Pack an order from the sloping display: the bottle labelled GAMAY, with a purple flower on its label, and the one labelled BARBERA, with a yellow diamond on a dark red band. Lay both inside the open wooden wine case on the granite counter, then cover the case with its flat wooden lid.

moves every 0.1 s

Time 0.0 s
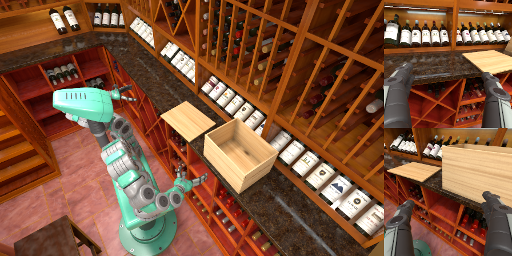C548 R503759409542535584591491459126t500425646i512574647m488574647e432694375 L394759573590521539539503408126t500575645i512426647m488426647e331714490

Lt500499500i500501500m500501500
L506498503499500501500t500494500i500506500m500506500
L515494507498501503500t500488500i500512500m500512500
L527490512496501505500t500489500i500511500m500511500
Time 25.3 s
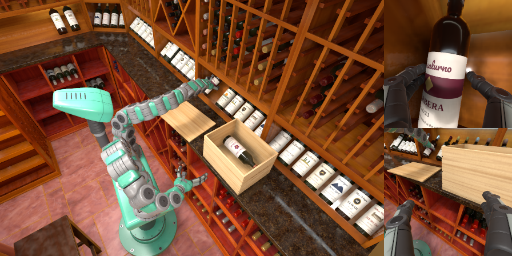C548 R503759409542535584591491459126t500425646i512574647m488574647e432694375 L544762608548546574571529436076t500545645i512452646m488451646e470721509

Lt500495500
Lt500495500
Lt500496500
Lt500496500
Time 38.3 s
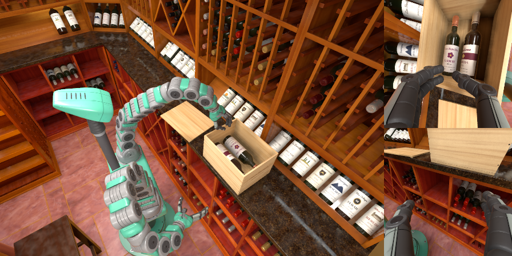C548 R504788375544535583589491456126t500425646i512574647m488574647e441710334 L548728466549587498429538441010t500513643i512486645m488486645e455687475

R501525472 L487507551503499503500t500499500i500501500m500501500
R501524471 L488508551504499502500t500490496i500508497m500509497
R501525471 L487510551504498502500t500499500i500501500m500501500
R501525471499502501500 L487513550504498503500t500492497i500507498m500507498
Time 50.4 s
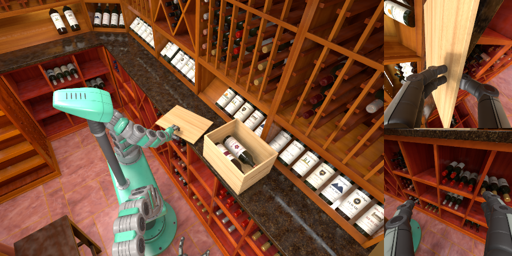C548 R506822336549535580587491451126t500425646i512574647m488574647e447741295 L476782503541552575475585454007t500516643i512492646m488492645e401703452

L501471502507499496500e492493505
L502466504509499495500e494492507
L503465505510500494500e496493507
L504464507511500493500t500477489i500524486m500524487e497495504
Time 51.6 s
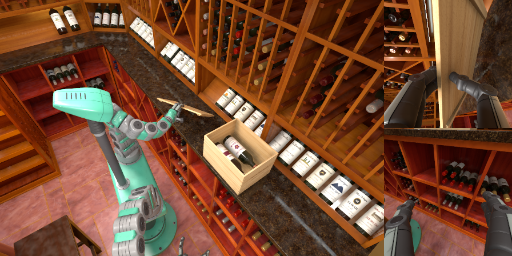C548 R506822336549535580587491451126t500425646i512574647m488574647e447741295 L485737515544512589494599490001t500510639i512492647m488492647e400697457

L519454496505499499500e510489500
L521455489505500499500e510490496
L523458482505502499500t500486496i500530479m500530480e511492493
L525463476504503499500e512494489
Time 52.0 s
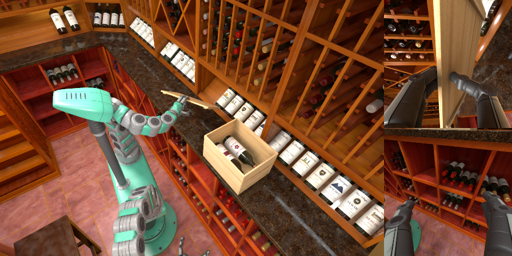C548 R506822336549535580587491451126t500425646i512574647m488574647e447741295 L494719510544508589494600494001t500511640i512492647m488492647e404691457

L525466472504504498500e512496487
L525470469504504498500t500487497e513498485
L526473466504505498500e514500483
L527479463504506499500e515502480
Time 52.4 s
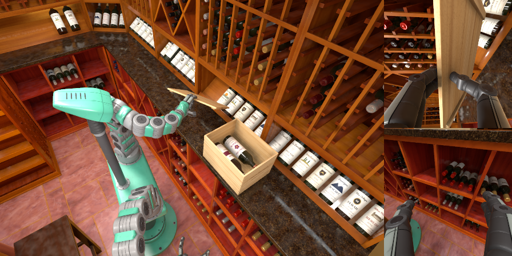C548 R506822336549535580587491451126t500425646i512574647m488574647e447741295 L505707497549506587495600496001t500511640i512493647m488492647e410689452

L526482461504506499500t500487497i500530478m500530479e514504479
L525486459503506499500e514505479
L526488457503507499500e515506478
L525491457503507499500t500488498e515508478
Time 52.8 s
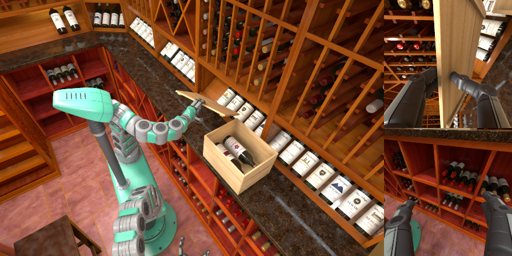C548 R506822336549535580587491451126t500425646i512574647m488574647e447741295 L516702479556504583494600499001t500511640i512493647m488492647e417690444

L524493457503507498500i500531477m500531478e515509477
L524497456503507499500e516510477
L524497456503507499500e516511477
L524499456502507499500e516512477
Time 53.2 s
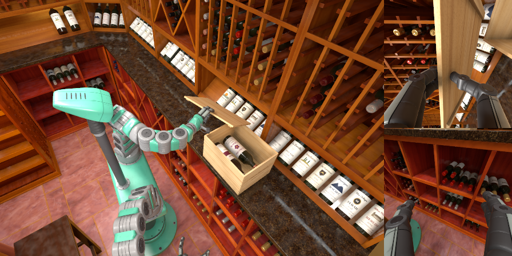C548 R506822336549535580587491451126t500425646i512574647m488574647e447741295 L527700461563503577494600501001t500511640i512493647m488493647e424693435

L524502456502507498500e517514477
L522502455502507498500e516514477
L522504455503507499500i500531476e516516477
L521504456502507499500e516516478
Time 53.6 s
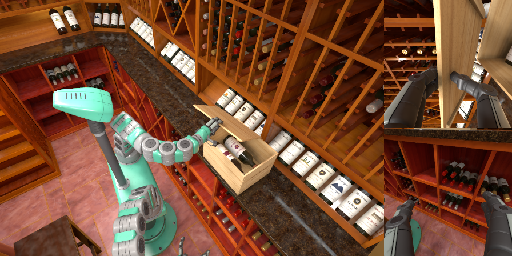C548 R506822336549535580587491451126t500425646i512574647m488574647e447741295 L536701443570502571494600503001t500511640i512493647m488493647e432698426

L520505459502506498500e516516480
L517506464502506498500
L514505470502505499500i500532476m500531477
L511504477502504499500
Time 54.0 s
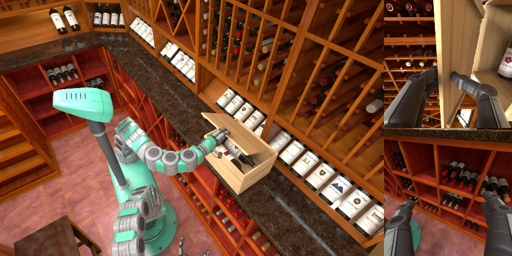C548 R506822336549535580587491451126t500425646i512574647m488574647e447741295 L544704428575502566494600504001t500511640i512493647m488493647e438704418

L509503482
L504500490501502498500
hold
hold
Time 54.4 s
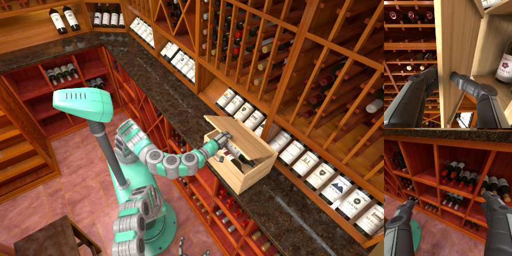C548 R506822336549535580587491451126t500425646i512574647m488574647e447741295 L545705425576501564495600504001t500511640i512493647m488493647e440706416

hold
L502500503501501497500
L503502505501502495500
L502509504501502496500
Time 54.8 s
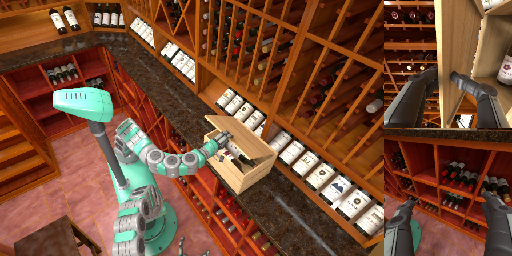C548 R506822336549535580587491451126t500425646i512574647m488574647e447741295 L546706426578499563499600504001t500511640i512493647m488493647e440706417

L500515501
L496519498500500499500
L492521495
L490522493499499500500
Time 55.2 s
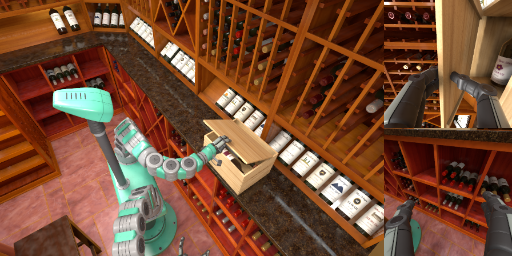C548 R506822336549535580587491451126t500425646i512574647m488574647e447741295 L544714425578499563499600503001t500512641i512493647m488493647e437708416

L490523493497499502500
L492523494496499503500t500486496i500531475
L492522495496500504500
L494521496495500505500
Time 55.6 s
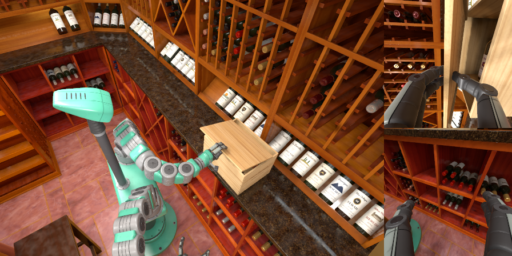C548 R506822336549535580587491451126t500425646i512574647m488574647e447741295 L540724422577507563494600497002t500514642i512495645m488495645e435710413

L495519497494500505500t500482494i500529477
L497517497495500505500
L497514497496500505500
L498511498496500505500t500479492m500527480
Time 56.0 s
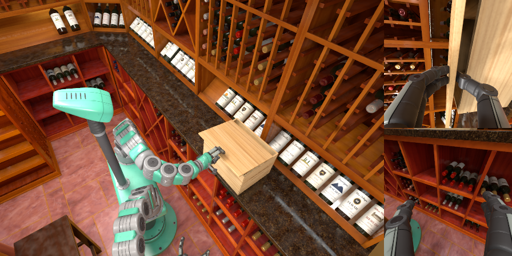C548 R506822336549535580587491451126t500425646i512574647m488574647e447741295 L539731421576517562486599490002t500517644i512497643m488497644e435709414

L498509499496500504500
L499508499496500504500t500477490i500526480m500525481
L499507499496500504500
L499506500497500504500
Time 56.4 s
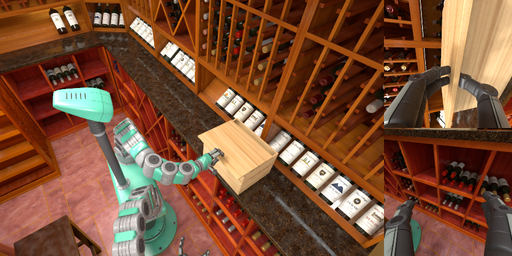C548 R506822336549535580587491451126t500425646i512574647m488574647e447741295 L539735421575525561480597484002t500518645i512499642m488498643e436707415

L499505500497500503500
L500505500497500503500t500475489i500524482m500524483
L500505500498500502500
L500503500499500501500
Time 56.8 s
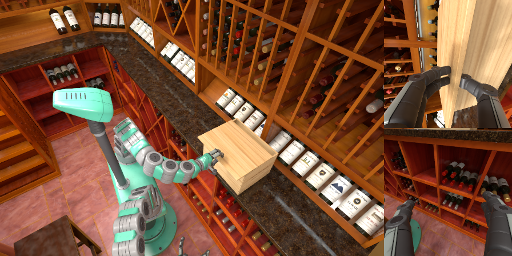C548 R506822336549535580587491451126t500425646i512574647m488574647e447741295 L538736421574530560477595481003t500518645i512499642m488498643e437706416

hold
L500502499500500501500
hold
Lt500474488i500523483m500523484
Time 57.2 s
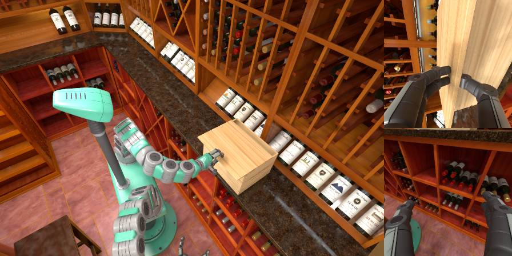C548 R506822336549535580587491451126t500425646i512574647m488574647e447741295 L538736421574531560476595480003t500519645i512499642m488499643e437705416

L500499500
hold
hold
hold
